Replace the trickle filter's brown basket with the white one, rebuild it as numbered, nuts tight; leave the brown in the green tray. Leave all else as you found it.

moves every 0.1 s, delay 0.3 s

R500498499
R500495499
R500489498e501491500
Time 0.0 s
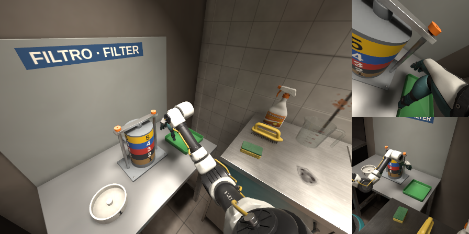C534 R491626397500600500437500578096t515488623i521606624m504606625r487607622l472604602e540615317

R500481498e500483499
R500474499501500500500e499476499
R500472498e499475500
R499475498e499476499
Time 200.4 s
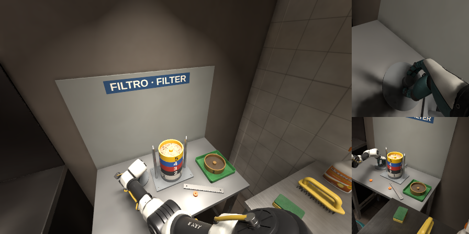C531 R438690381500600500460500592029t515524624i524569625m506569625r490540566l479539560e492622295

Rt501514496i499492498m500493498r500500497
R500498499t501516495i499491497m500492497r500500497l501500497
R500492499t502517495i499489497m500491497r500500497
R500483499r500500497l501500497
R500468500r500500497
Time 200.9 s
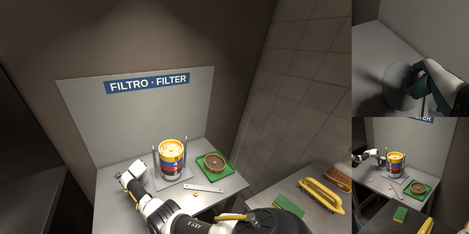C531 R438690381500600500460500592027t515525624i524567626m506567625r490540564l479539558e492622295

R501456501r500500497l500500498
R502448504r500501497l500500498
R504446507
R507445512500499499500t502518496r500501498l500501498
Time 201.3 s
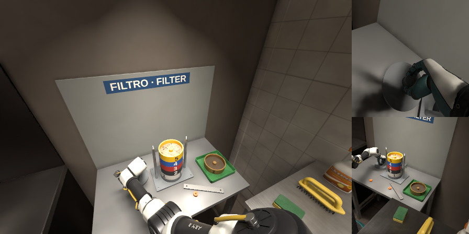C531 R438681381500600500460500592026t515525624i525567625m507566625r490540560l479539555e493624293

R509446514
R511448516500499500500
R514449519t502518495r499501499l500501499
R516452520500499500500
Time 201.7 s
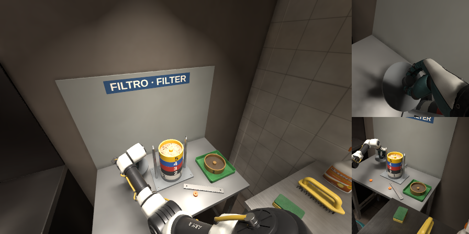C531 R441660385500600500459500591026t515525624i525567625m507566625r490541557l479540553e492621297

R518453522
R522454524500499500500r500502499l500501499
R525457523500498500500
R531460521
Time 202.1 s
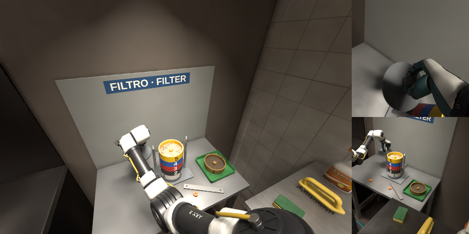C531 R447639394500600500458500591026t515525624i525567625m507566625r490542556l478541552e494615307

R535463517500499500500
R540469510500499500500
R543478501500499500500
R546488491
